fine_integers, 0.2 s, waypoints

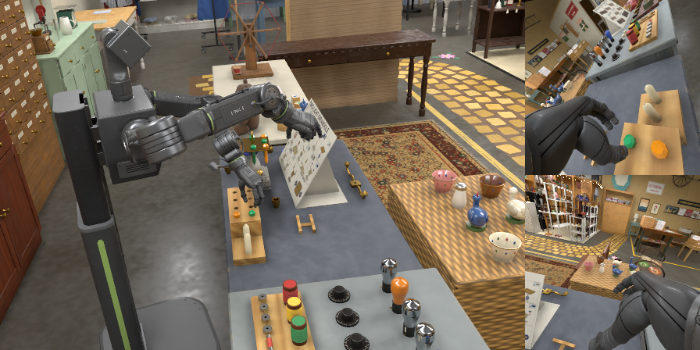R 501 -360 398, 21 44 -87, 90 -44 0, 53, tips 12 -5 104, 12 84 105, 5 37 62, -8 34 55, -18 33 50. L 372 -209 136, 0 0 -100, -51 86 0, 34, tips 13 -16 105, 20 -62 106, 5 -62 106, -8 -34 55, -18 -33 50. Base. Camera -21 -1568 961, 27 84 -46, 94 -34 -7
50140,-36025,39836,-23799,-14898,-6186,5253,1233,-482,10422,1233,8383,10507,524,3679,6200,-824,3402,5532,-1771,3256,4994,37250,-20875,13617,8240,-30302,-27,3352,1271,-1605,10457,1998,-6216,10550,547,-6218,10582,-827,-3371,5520,-1800,-3295,4994,0,0,0

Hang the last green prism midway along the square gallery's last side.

50145,-36027,39828,-23801,-14896,-6176,5269,1208,-530,10420,1170,8297,10504,525,3694,6118,-826,3405,5530,-1798,3306,4942,37154,-20855,11061,8362,-30260,-50,3355,1282,-1597,10458,1996,-6219,10548,544,-6221,10579,-831,-3371,5520,-1801,-3299,4942,8,5,3
